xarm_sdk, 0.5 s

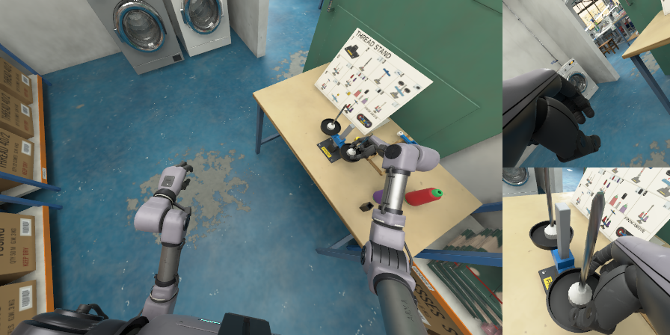R 625 -365 112, 1 44 -90, 98 -17 -8, 24, tips 15 19 124, 23 74 126, 5 43 74, -11 40 66, -27 37 59. L 408 291 119, 43 6 -90, -90 -4 -43, 25, tips 15 -27 124, 22 -67 125, 5 -67 125, -11 -40 66, -27 -38 59. Base. Head 9 67. Camera 217 9 738, 39 6 -92, 16 -99 0
right.set_servo_cartesian([625.0, -365.3, 111.8, -175.1, -25.7, 78.0])
right.set_gripper_position(216)
right.move_thumb(15.3, 19.2, 124.2)
right.move_index(22.9, 74.1, 125.8)
right.move_middle(5.0, 43.1, 73.7)
right.move_ring(-11.3, 39.7, 65.6)
right.move_little(-27.0, 37.2, 59.4)
left.set_servo_cartesian([407.9, 290.8, 119.4, -154.6, 1.9, -86.5])
left.set_gripper_position(218)
left.move_thumb(14.5, -27.0, 124.2)
left.move_index(22.2, -66.8, 125.3)
left.move_middle(5.0, -66.5, 125.4)
left.move_ring(-11.3, -40.2, 66.2)
left.move_little(-27.0, -37.6, 59.2)
base.move(0.0, 0.0, 0.0)
head.move(9.2, 66.6)

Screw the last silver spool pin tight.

right.set_servo_cartesian([630.3, -365.1, 111.7, -175.0, -26.8, 116.2])
right.set_gripper_position(150)
right.move_thumb(15.3, 23.2, 124.2)
right.move_index(22.8, 67.1, 125.8)
right.move_middle(5.0, 43.0, 73.5)
right.move_ring(-11.3, 39.7, 65.7)
right.move_little(-27.3, 37.4, 59.1)
left.set_servo_cartesian([408.5, 290.7, 119.9, -154.6, 1.9, -86.4])
left.set_gripper_position(217)
left.move_thumb(14.6, -26.9, 124.2)
left.move_index(21.9, -66.8, 125.3)
left.move_middle(5.0, -66.6, 125.3)
left.move_ring(-11.6, -40.8, 65.6)
left.move_little(-27.1, -37.5, 59.3)
base.move(0.0, 0.1, 0.0)
